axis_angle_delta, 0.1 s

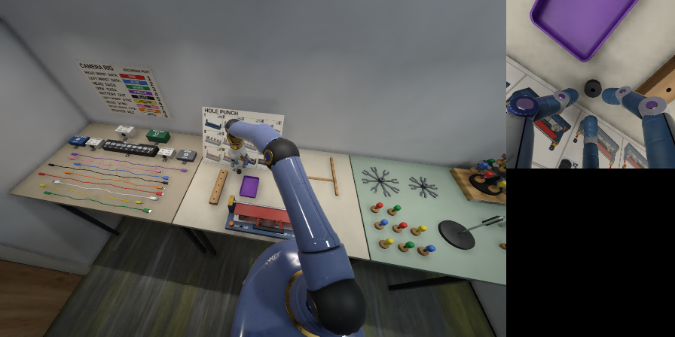R 582 343 60, 1 -1 -100, -16 99 -2, 33, tips 0 -25 146, 21 12 146, -22 12 147. Base. Camera 14 165 790, 61 11 -79, 18 -98 0

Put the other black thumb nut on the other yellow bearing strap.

position: 0.0 0.0 -0.2; rotation: 0.93 -0.19 -0.33 0.3; gripper: 3.3; thumb: 0.0 0.0 0.0; index: 0.0 0.0 0.0; middle: 0.0 0.0 0.0
base: 0.0 0.0 0.0
